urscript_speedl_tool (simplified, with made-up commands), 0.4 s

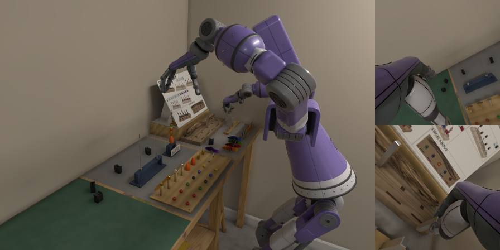R 284 608 1725, 4 94 33, -88 -12 45, 1, tips 15 35 124, 16 57 125, 6 44 67, -10 41 59. L -14 248 913, 0 100 0, 94 0 -33, 96, tips 15 12 123, 21 -106 124, 4 -106 125, -13 -107 122. Base. Camera 711, 1 38 92, 100 -3 0

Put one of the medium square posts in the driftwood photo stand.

right: speedl(in_tool([0.044, 0.113, 0.016, -0.32, -0.30, 0.06]), a=5)
right: rq_move(254)
right: set_thumb([0.000, 0.000, 0.000])
right: set_index([0.000, 0.000, 0.000])
right: set_middle([0.000, 0.000, -0.006])
right: set_ring([0.000, 0.003, -0.004])
left: speedl(in_tool([0.000, 0.000, 0.000, 0.00, 0.00, 0.00]), a=5)
left: rq_move(0)
left: set_thumb([0.000, 0.000, 0.000])
left: set_index([0.000, 0.000, 0.000])
left: set_middle([0.000, 0.000, 0.000])
left: set_ring([0.000, 0.000, 0.000])
set_base([0.000, 0.000, 0.000])
